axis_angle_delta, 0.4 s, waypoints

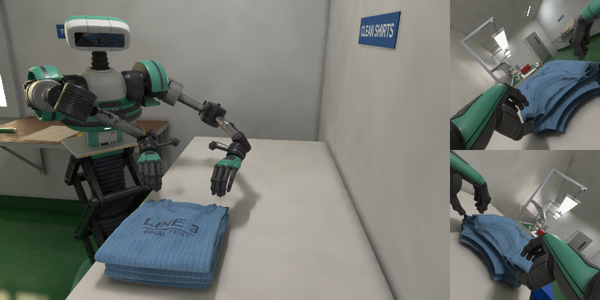R 427 -3 101, 47 -23 -85, 77 -38 52, 30, tips 15 25 124, 21 69 125, 4 70 125, -13 71 122, -27 72 109. L 586 130 98, 24 -46 -85, -41 75 -52, 31, tips 15 -24 124, 21 -70 125, 4 -70 125, -13 -70 122, -28 -73 109. Base. Camera 1367 -512 589, -72 62 -32, 65 76 0

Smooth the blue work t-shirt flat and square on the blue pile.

right position: 0.7 0.2 1.0; rotation: -0.40 -0.91 0.08 3.6; gripper: 3.1; thumb: 0.0 -0.1 0.0; index: 0.0 0.0 0.0; middle: 0.0 0.0 0.0; ring: 0.0 0.0 0.0; little: 0.0 0.0 0.0
left position: 0.1 -0.4 1.2; rotation: -0.89 -0.44 0.14 3.9; thumb: 0.0 0.0 0.0; index: 0.0 0.0 0.0; middle: -0.1 0.0 0.0; ring: 0.0 0.0 0.0; little: 0.0 0.0 0.0
base: 0.0 0.0 0.0
